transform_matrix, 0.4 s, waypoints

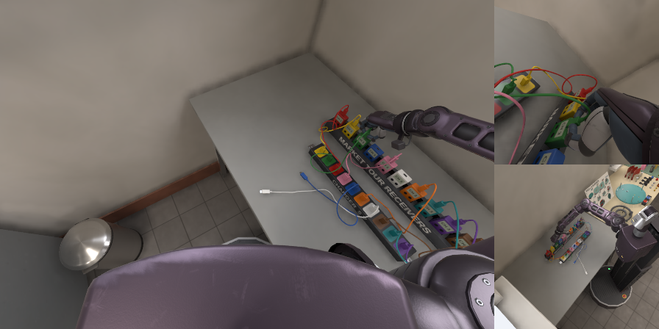R 497 -392 902, 8 -3 -100, 87 50 5, 4, tips 16 25 91, 15 46 92, 6 38 53, -8 36 47, -19 35 43. Base. Head 0 63. Camera 114 -3 1435, 45 0 -89, 0 -100 0
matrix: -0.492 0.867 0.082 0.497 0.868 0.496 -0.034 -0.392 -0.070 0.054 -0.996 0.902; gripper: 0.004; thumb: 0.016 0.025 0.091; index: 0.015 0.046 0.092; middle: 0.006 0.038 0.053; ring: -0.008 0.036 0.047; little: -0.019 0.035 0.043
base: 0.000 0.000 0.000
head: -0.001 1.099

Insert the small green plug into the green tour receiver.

matrix: -0.492 0.868 0.064 0.495 0.870 0.494 -0.006 -0.390 -0.037 0.053 -0.998 0.913; gripper: 0.000; thumb: 0.016 0.036 0.087; index: 0.018 0.037 0.087; ring: -0.009 0.036 0.047; little: -0.018 0.035 0.043
head: 0.002 1.098
